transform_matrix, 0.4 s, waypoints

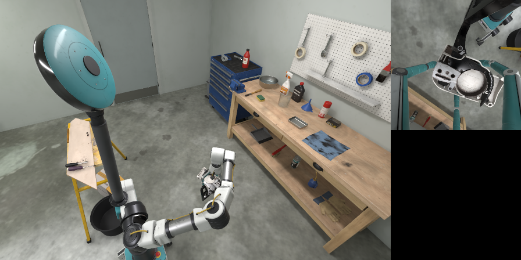R 580 1 156, 0 0 -100, -25 97 0, 116, tips 0 -61 199, 61 38 199, -51 32 199. Base. Camera 154 -647 1309, 30 69 -66, 91 -41 0
matrix: -0.967 -0.254 0.004 0.580 -0.254 0.967 0.001 0.001 -0.005 0.000 -1.000 0.156; gripper: 0.116; thumb: 0.000 -0.061 0.199; index: 0.061 0.038 0.199; middle: -0.051 0.032 0.199
base: 0.000 0.000 0.000

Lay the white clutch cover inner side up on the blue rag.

matrix: -0.967 -0.253 0.000 0.580 -0.253 0.967 0.002 0.002 -0.001 0.002 -1.000 0.157; gripper: 0.101; thumb: 0.002 -0.030 0.197; index: 0.012 0.009 0.193; middle: -0.009 0.013 0.192
base: 0.120 0.004 -0.002
